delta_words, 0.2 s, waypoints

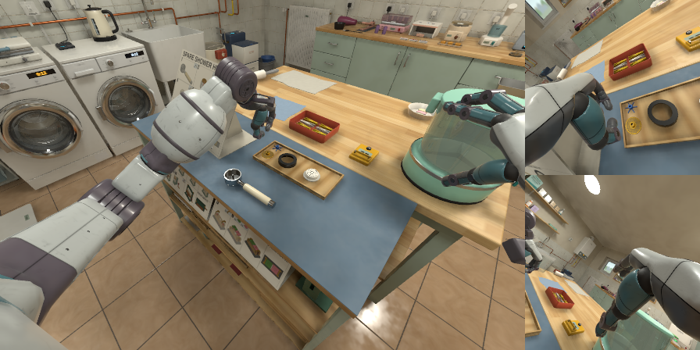R 367 244 333, 0 57 82, -6 -82 57, 119, tips 21 -14 152, 30 130 154, 6 130 154. L 4 426 648, 0 100 0, -45 0 -89, 10, tips 24 -37 133, 26 -80 135, 8 -54 93. Base. Head 24 44. Camera 514, 0 70 71, 100 0 0

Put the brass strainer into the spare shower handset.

R left 28 down 50 away 9 tipnear 9 cw 5 tipleft 18t500500500i500500500m500500500 L right 0 tipaway 0 open 1t500500500i500500500m500500500 B500500500 E500500
